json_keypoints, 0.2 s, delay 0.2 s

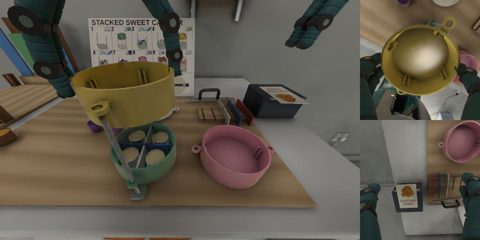R 404 -249 224, 0 0 -100, 0 100 0, 126, tips 0 -75 146, 12 74 147, -12 74 147. L 353 67 188, -1 -1 -100, 44 -90 0, 112, tips 0 66 146, 12 -64 147, -12 -63 147. Base. Head 0 37. Camera 195 0 232, 80 0 -60, 0 -100 0
{"right": {"points": [403.4, -248.5, 343.7, 403.7, -321.7, 223.8, 403.7, -175.6, 223.6], "thumb": [0.0, -74.9, 145.6], "index": [11.5, 73.6, 146.7], "middle": [-11.5, 73.6, 146.7]}, "left": {"points": [354.5, 68.0, 308.4, 382.7, 7.6, 188.7, 323.8, 126.1, 188.2], "thumb": [0.0, 65.8, 145.6], "index": [11.5, -64.0, 146.8], "middle": [-11.5, -63.4, 147.0]}, "base": [0.0, 0.0, 0.000], "head": [-0.001, 0.649]}

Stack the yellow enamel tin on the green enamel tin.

{"right": {"points": [403.6, -248.4, 344.0, 403.9, -321.6, 224.1, 403.9, -175.5, 224.0]}, "left": {"points": [354.5, 68.0, 301.2, 379.4, 14.1, 181.4, 327.0, 119.7, 181.0], "thumb": [0.0, 46.8, 148.3], "index": [11.5, -47.3, 148.8], "middle": [-11.5, -49.6, 149.7]}, "base": [-0.1, 0.0, 0.000]}
